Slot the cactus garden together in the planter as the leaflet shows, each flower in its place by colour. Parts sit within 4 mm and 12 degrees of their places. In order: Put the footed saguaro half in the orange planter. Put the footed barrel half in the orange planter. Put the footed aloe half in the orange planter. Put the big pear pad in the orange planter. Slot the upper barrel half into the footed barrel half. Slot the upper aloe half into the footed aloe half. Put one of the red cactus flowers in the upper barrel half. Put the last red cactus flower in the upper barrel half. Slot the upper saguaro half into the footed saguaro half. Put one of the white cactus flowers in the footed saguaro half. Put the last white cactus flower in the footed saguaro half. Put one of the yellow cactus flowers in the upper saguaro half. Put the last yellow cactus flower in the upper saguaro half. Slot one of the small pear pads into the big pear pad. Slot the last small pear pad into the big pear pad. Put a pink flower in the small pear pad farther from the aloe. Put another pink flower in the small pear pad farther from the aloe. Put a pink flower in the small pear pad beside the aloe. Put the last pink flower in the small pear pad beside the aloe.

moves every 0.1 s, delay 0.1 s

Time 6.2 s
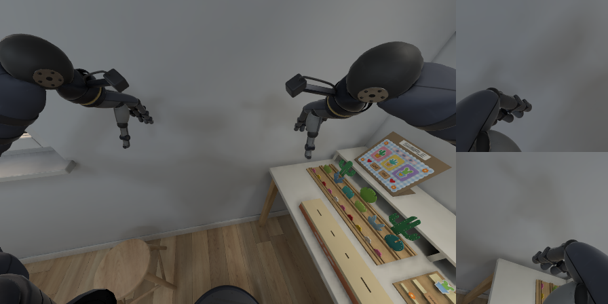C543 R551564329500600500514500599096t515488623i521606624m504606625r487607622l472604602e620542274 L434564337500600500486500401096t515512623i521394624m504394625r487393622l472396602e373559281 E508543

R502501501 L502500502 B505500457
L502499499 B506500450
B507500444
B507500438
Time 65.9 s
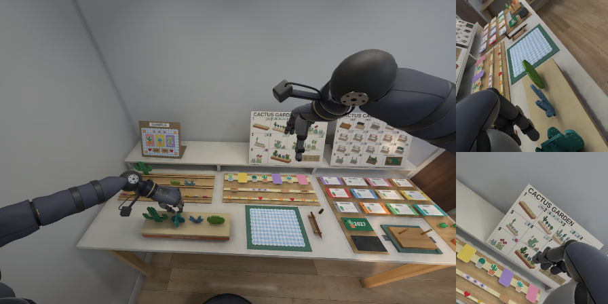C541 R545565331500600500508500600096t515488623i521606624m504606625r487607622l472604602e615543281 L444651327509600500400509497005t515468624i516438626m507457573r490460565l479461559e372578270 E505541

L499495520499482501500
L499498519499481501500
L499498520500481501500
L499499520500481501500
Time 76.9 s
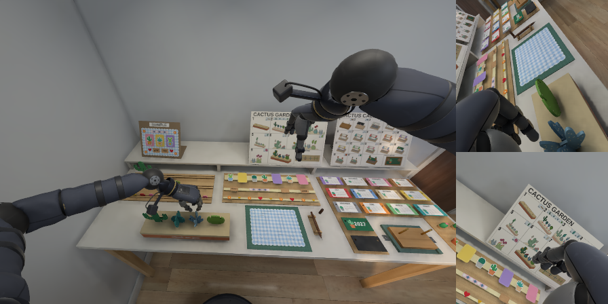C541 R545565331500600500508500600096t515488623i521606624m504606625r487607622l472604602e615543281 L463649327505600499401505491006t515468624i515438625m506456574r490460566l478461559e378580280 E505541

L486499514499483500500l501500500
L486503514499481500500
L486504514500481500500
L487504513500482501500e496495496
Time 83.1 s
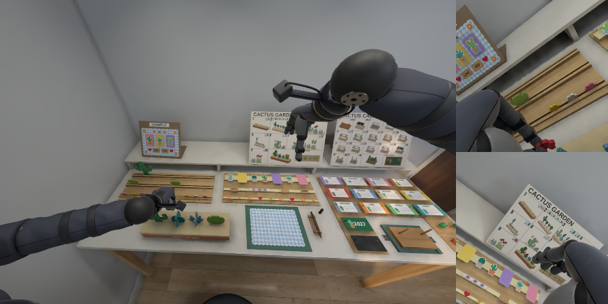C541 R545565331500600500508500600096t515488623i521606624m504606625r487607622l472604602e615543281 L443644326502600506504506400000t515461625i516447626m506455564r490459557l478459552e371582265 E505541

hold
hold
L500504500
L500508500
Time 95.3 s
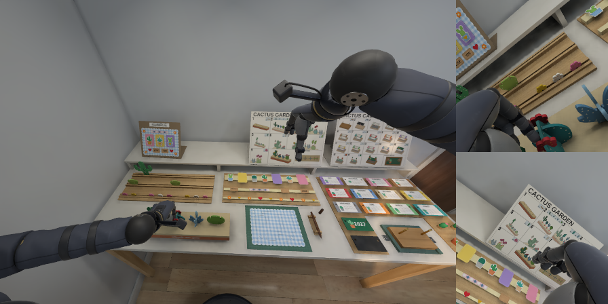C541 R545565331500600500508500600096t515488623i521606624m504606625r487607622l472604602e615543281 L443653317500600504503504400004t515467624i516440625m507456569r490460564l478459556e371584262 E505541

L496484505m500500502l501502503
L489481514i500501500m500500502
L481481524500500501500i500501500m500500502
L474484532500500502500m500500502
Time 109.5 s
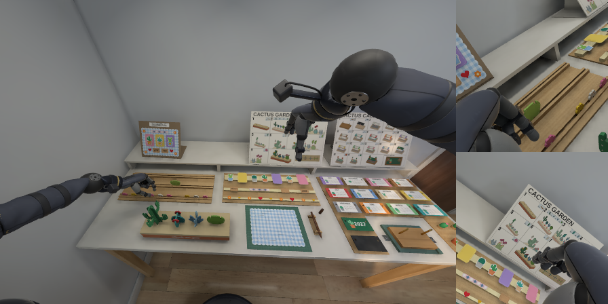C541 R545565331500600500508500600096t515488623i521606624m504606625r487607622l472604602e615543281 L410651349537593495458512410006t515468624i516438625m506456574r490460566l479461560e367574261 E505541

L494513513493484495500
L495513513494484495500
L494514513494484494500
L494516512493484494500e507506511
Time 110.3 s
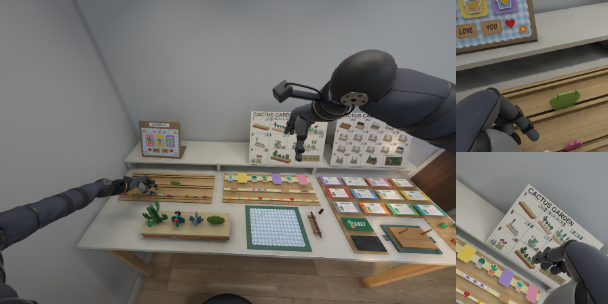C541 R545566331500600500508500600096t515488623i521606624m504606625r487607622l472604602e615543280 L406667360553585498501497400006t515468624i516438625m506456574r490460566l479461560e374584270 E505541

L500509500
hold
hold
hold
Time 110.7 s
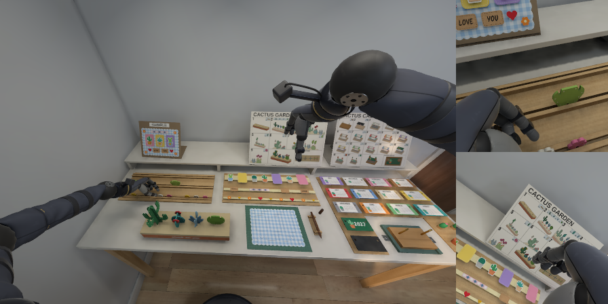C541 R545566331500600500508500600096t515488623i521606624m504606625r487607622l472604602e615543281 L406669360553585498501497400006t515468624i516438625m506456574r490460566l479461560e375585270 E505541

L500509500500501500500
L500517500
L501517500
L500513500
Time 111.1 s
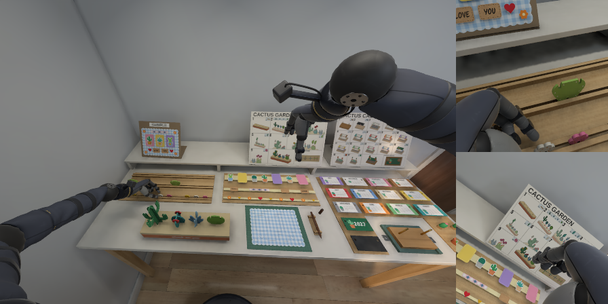C541 R545566331500600500508500600096t515488623i521606624m504606625r487607622l472604602e615543281 L406673360553585498500497400006t515468624i516438625m506456574r490460566l479461560e377588271 E505541

L500507500
hold
L500499500500500499500
hold
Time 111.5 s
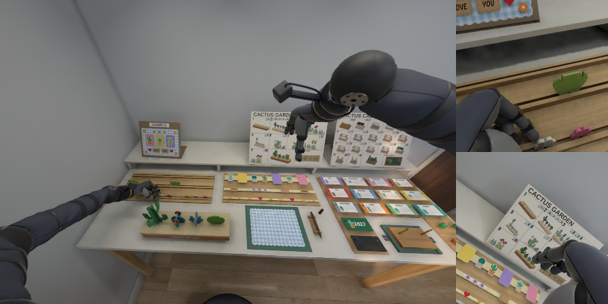C541 R545566331500600500508500600096t515488623i521606624m504606625r487607622l472604602e615543281 L406676360553585498500497400006t515468624i516438625m506456574r490460566l479461560e378591272 E505541

hold
Lt500496500i500504500
Lt500495500i500505500
Li500505500
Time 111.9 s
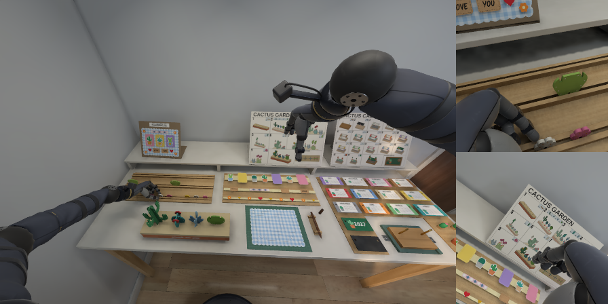C541 R545566331500600500508500600096t515488623i521606624m504606625r487607622l472604602e615543280 L406676360553584498500497400004t515467624i516440626m506456574r490460566l479461560e379591271 E505541

Lt500496500i500500499
Lt500496500i500499500
Lt500496500
Lt500496500
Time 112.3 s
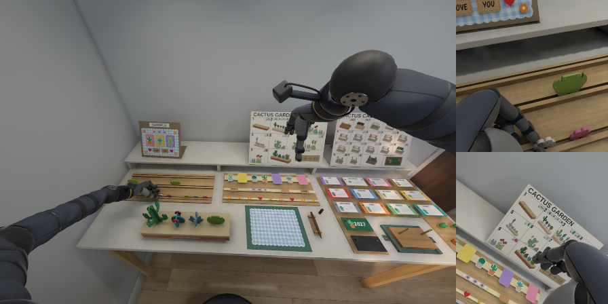C541 R545566331500600500508500600096t515488623i521606624m504606625r487607622l472604602e615543281 L406676360553584498500497400000t516462624i516442625m506456574r490460566l479461560e379591272 E505541

hold
Lt500496498i501505498m500500499r500500499l500500499
Lt500495498i501506498m500500497r500500497l500500497
L500500500t500494497i501506498
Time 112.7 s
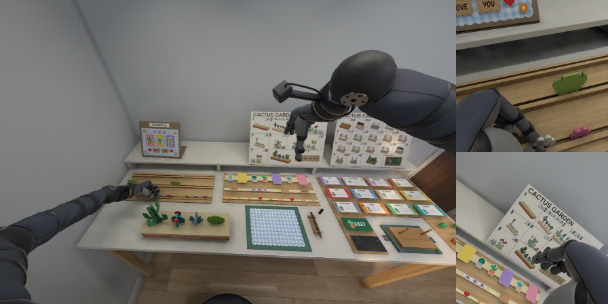C541 R545566331500600500508500600096t515488623i521606624m504606625r487607622l472604602e615543281 L406676360553584498500497400000t516461625i516442625m506456574r490460565l479461559e378591272 E505541

L501494500t499496499i500504499m500500497r500500497
L502486500500501501500m500500497r500499498l500499498
L507480499500505500500t500497499i500503499m500500497r500499498
L513479496500511500500
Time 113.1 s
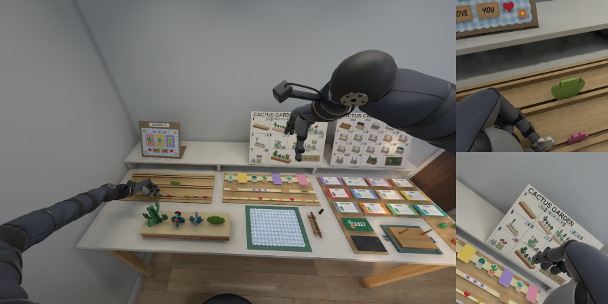C541 R545566331500600500508500600096t515488623i521606624m504606625r487607622l472604602e616543280 L406672360553585497499497400000t515460624i516443625m506456570r490460562l479461556e377589271 E505541

L517481496501515500500
L517483497501518500500
L518485496500519500500
L518485494500519500500
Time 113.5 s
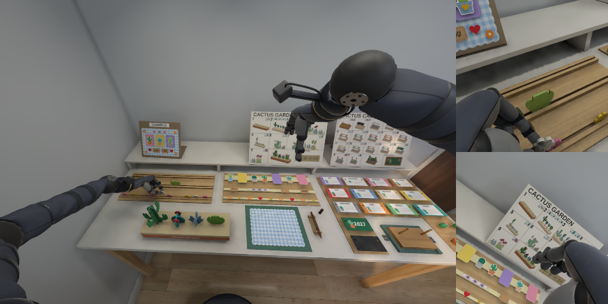C541 R545566331500600500508500600096t515488623i521606624m504606625r487607622l472604602e615543281 L413664358551585486475498403000t515459624i516443625m506456569r490459561l479460555e376586272 E505541

L518485493501520500500
L518485493501520500500
L517486492500519500500
L516486490500519500500
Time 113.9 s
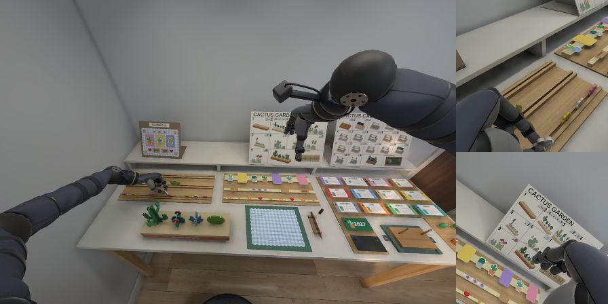C541 R545566331500600500508500600096t515488623i521606624m504606625r487607622l472604602e615543281 L421658354544585473448499414000t515459624i516443625m506456569r490459561l479460555e378585276 E505541

L516486488500519499500
L515486488500519499500e504494510
L513486486500519500500
L512486485501520500500
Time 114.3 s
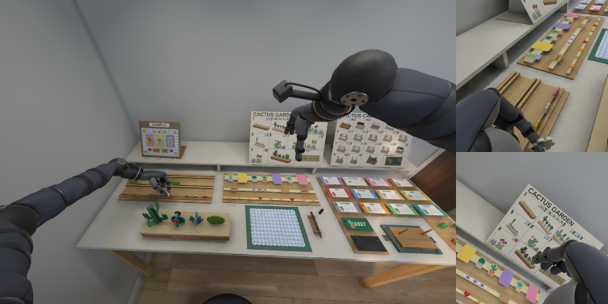C541 R545565331500600500508500600096t515488623i521606624m504606625r487607622l472604602e615543281 L427652349535585462426500432000t515459624i516443625m506456569r490459561l479460555e380583280 E505541

L511487483501520500500
L509487482500519500500
L508488481500519500500
L507489480500519500500
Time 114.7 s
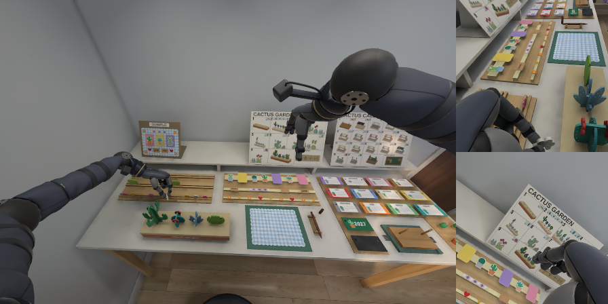C541 R545565331500600500508500600096t515488623i521606624m504606625r487607622l472604602e615543281 L431646341522586454410500456000t515459624i516443625m506456569r490459561l479460555e381581282 E505541

L506490479500519500500
L504491478500519500500
L502493476500517500500
L502496476500513500500e494494494
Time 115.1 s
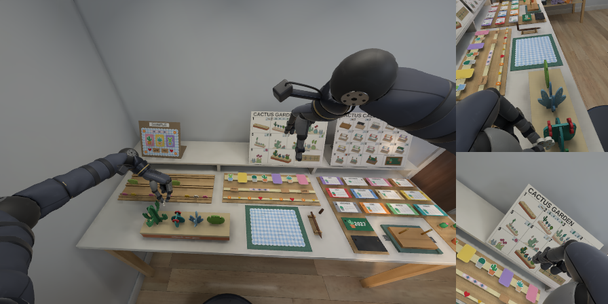C541 R545565331500600500508500600096t515488623i521606624m504606625r487607622l472604602e615543281 L432642332508587451401500484000t515459624i516443625m506456569r490459561l479460555e381580283 E505541

L501503483500507500500e496496496
L500509492
L500508497
hold
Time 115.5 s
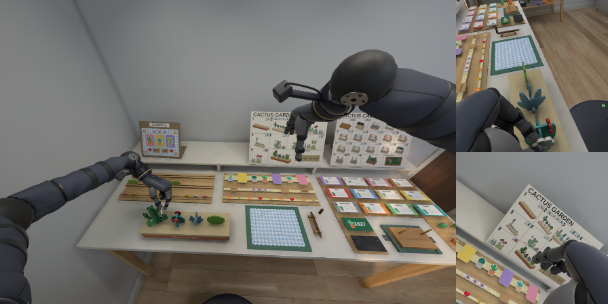C541 R545565331500600500508500600096t515488623i521606624m504606625r487607622l472604602e615543281 L433644326504587450400500493000t515459624i516443625m506456569r490459561l479460555e379579282 E505541

hold
hold
L500502500496501499500
L499505501492502499500
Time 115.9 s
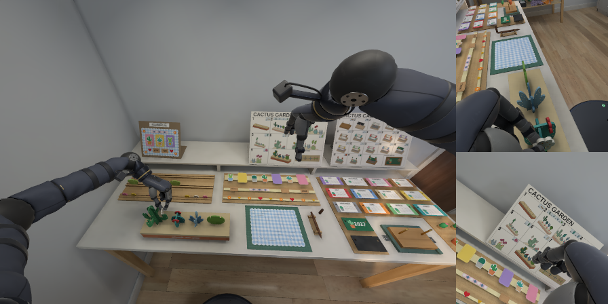C541 R545566331500600500508500600096t515488623i521606624m504606625r487607622l472604602e615543281 L433644325504586450400500493000t515459624i516443625m506456569r490459561l479460555e379579281 E505541

L499506501491502499500
L499505501492502499500
L499504500495502499500
hold
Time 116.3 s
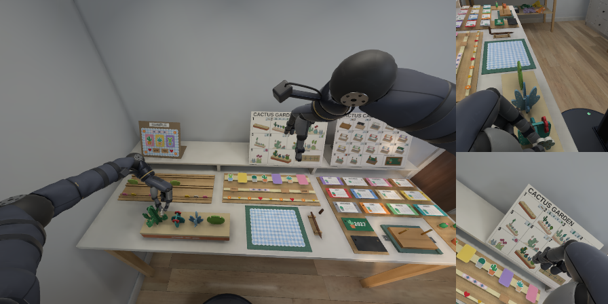C541 R545566331500600500508500600096t515488623i521606624m504606625r487607622l472604602e615543280 L432646325504579439400502496000t515459624i516443625m506456569r490459561l479460555e384583286 E505541

hold
hold
hold
L500501500
L500504500
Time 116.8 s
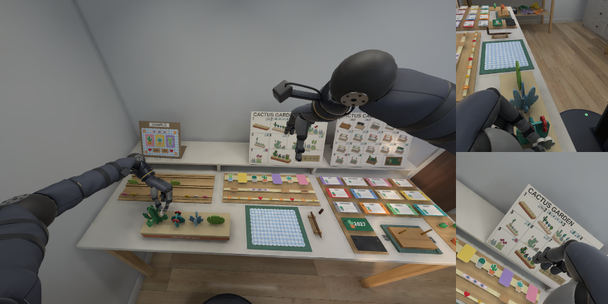C541 R545565331500600500508500600096t515488623i521606624m504606625r487607622l472604602e615543281 L432646325504579439400502496000t515459624i516443625m506456569r490459561l479460555e385583287 E505541

L500507500
hold
hold
L500500500
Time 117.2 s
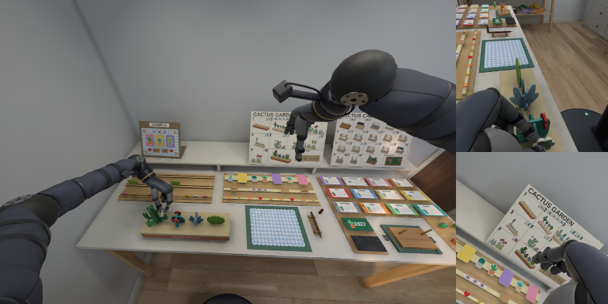C541 R545566331500600500508500600096t515488623i521606624m504606625r487607622l472604602e615543281 L432648325504579439400502496000t515459624i516443625m506456569r490459561l479460555e386584287 E505541

Lt501496499
hold
L500504500
L501508500
L501508500
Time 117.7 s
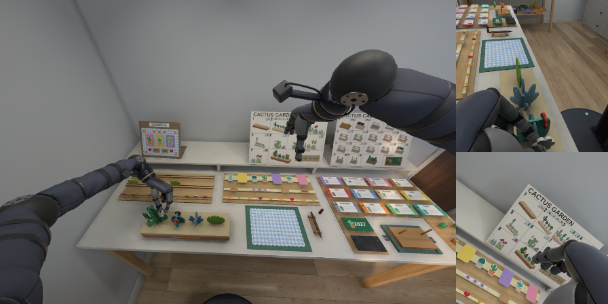C541 R545566331500600500508500600096t515488623i521606624m504606625r487607622l472604602e615543281 L432649325504579439400502496000t516459624i516443625m506456569r490459561l479460555e386585287 E505541

L500505500
L500503500
hold
hold
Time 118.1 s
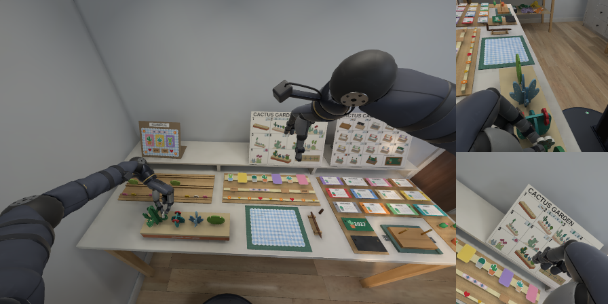C541 R545566331500600500508500600096t515488623i521606624m504606625r487607622l472604602e615543281 L432652325504579439400502496000t516459624i516443625m506456569r490459561l479460555e387586287 E505541

hold
Lt500499500i500501500
Lt501500500i500501500
Lt500501500i500499500
Lt500503500i500497500
Lt500504500i500496500
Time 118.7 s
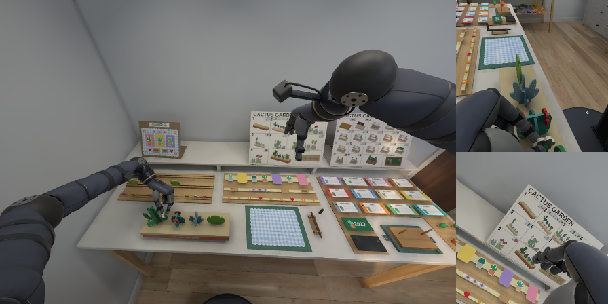C541 R545566331500600500508500600096t515488623i521606624m504606625r487607622l472604602e615543281 L432652325504579439400502496000t516460624i516443625m506456569r490459561l479460555e387586287 E505541

Lt500503500
Lt500505500i500499500m500500502r500500502l500500502
Lm500501503
L500496500t499504500i499499500m500501504r500500504
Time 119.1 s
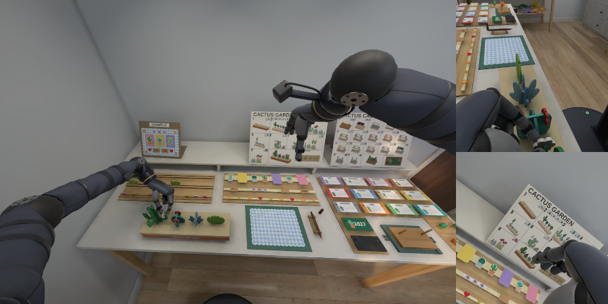C541 R545566331500600500508500600096t515488623i521606624m504606625r487607622l472604602e615543281 L432652325504579439400502496001t515464624i516439625m506456569r490459561l479460556e387586287 E505541

L501489500r500500502l500500502
L503485503500497501500t500501500m500500502r500500502
L506485508501494502500m500499502
L508489512502489503500r500500501
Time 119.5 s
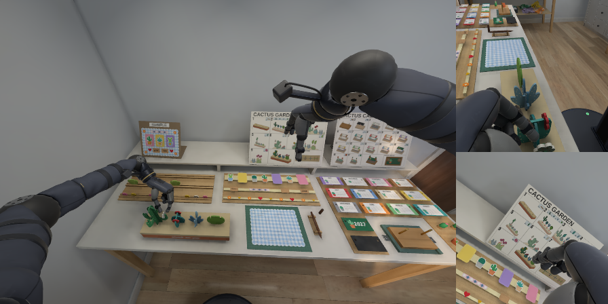C541 R545566331500600500508500600096t515488623i521606624m504606625r487607622l472604602e615543281 L433648326504579439400501495005t515468624i515438625m506457573r490460565l478460558e386584287 E505541

L509496513503485504500l501501501
L508502513504483504500e490493491
L508504513505482504500
L508504513505482505500
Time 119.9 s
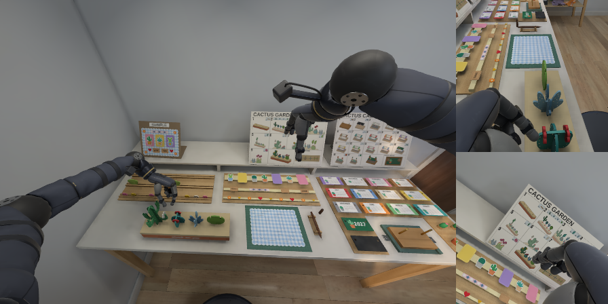C541 R545566331500600500508500600096t515488623i521606624m504606625r487607622l472604602e615543281 L437646331512582444403496475005t515468624i515438625m506456574r490460566l479461559e383582285 E505541

L508505512504482505500
L508506512504482505500
L508506511505482505500
L507506511505482505500
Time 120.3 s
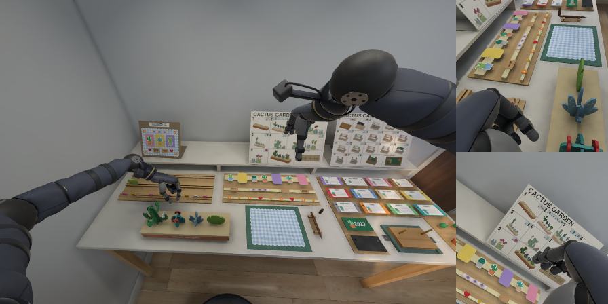C541 R545565331500600500508500600096t515488623i521606624m504606625r487607622l472604602e615543281 L441648338519586453414492449005t515468624i515438625m506456574r490460566l479461560e380580281 E505541

L508506511505482504500
L508506512504482504500
L508507512504482505500
L508508511505482506500
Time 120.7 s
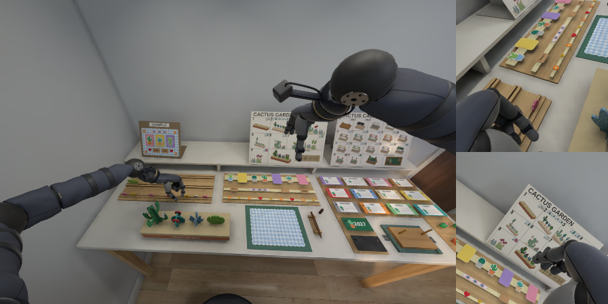C541 R545565331500600500508500600096t515488623i521606624m504606625r487607622l472604602e615543281 L444651343524591465432490428005t515468624i515438625m506456574r490460566l479461560e378579279 E505541

L508508511505482505500e500493504
L508508511504482505500
L509507510504482505500
L509508510504482505500
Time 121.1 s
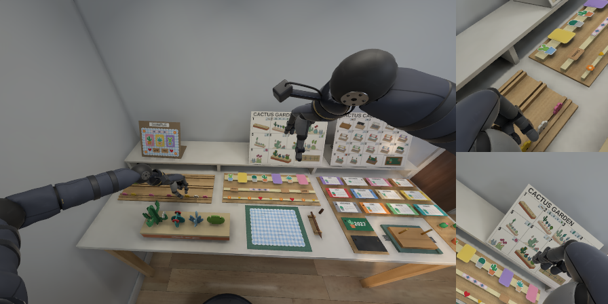C541 R545565331500600500508500600096t515488623i521606624m504606625r487607622l472604602e615543281 L447655349524594478454491412005t515468624i515438625m506456574r490460566l479461560e378577281 E505541

L508509511505482505500
L508510510505482505500
L508510510504482505500
L507512511504483505500
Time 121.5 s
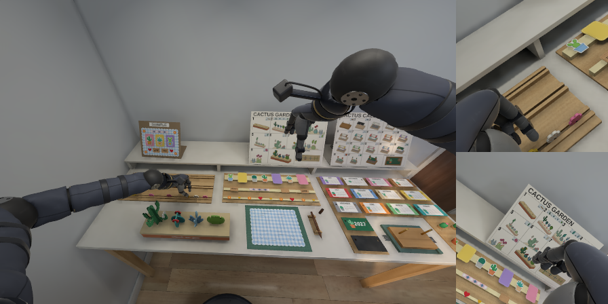C541 R545565331500600500508500600096t515488623i521606624m504606625r487607622l472604602e615543281 L451659353522597490479494402005t515468624i515438625m506456574r490460566l479461560e381581283 E505541

L507515511504485504500
L506517508503490503500
L503517504
L500513501
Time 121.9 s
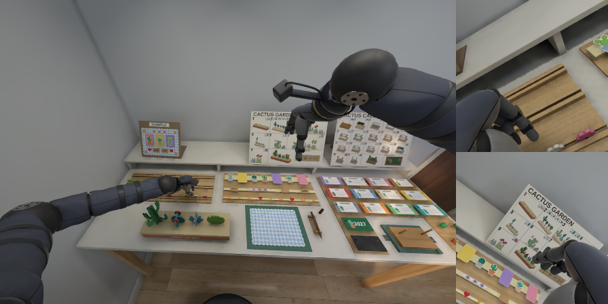C541 R545565331500600500508500600096t515488623i521606624m504606625r487607622l472604602e615543281 L454665358517598499500498400005t515468624i515438625m506456574r490460566l479461560e387589285 E505541

hold
L500501500
hold
hold
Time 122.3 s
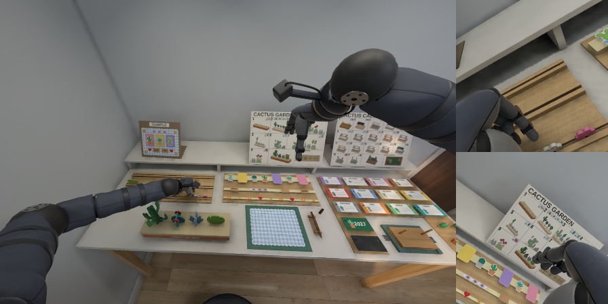C541 R545565331500600500508500600096t515488623i521606624m504606625r487607622l472604602e615543281 L454668358517599499501499400005t515468624i515438625m506456574r490460566l479461560e388591285 E505541

L500508500
L500516500500500499500
L500518499
L500513499
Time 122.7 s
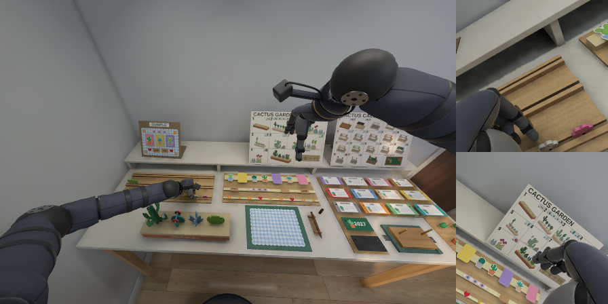C541 R545565331500600500508500600096t515488623i521606624m504606625r487607622l472604602e615543281 L454673358518598499501499400005t515468624i515438625m506456574r490460566l479461560e389593285 E505541

L501507500
hold
hold
hold
Lt500496500i501504500
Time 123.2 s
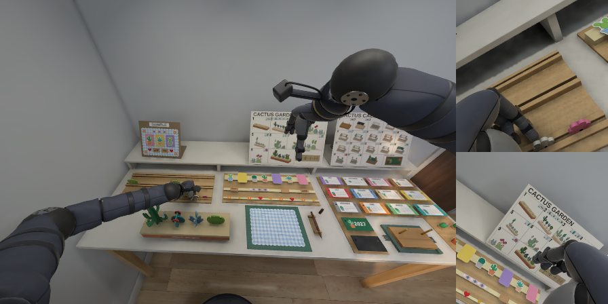C541 R545565331500600500508500600096t515488623i521606624m504606625r487607622l472604602e615543281 L454675358518598499501499400005t515468624i515438625m506456574r490460566l479461560e391595285 E505541

hold
hold
Lt500496500i500504500
Li500504500
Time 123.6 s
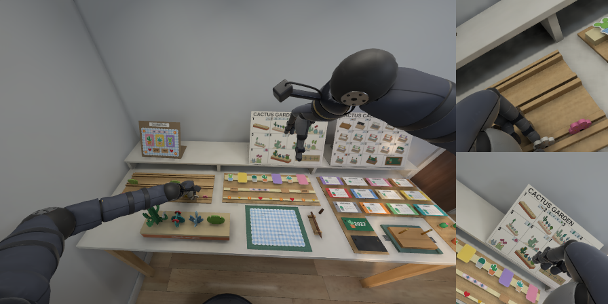C541 R545565331500600500508500600096t515488623i521606624m504606625r487607622l472604602e615543281 L454675358518598499501499400000t515464624i516442625m506456574r490460566l479461560e391595285 E505541

Lt500496500i500505500
Lt500496500i501505500
L499501499t500499499i500503499
Lt500494498i501506497m500500498r500500498l500500499
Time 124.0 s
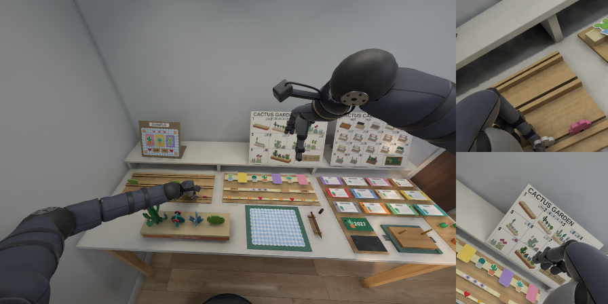C541 R545565331500600500508500600096t515488623i521606624m504606625r487607622l472604602e615543281 L454675358518598499501499400000t515462625i516444626m506456574r490460566l479461560e391595285 E505541

Lt500494497i501507496m500500497r500500497l500500497
L500498499i501508497
L500491500m500500497r500500497l501500497
L498482500500502500500m500500497r499500497l501499498
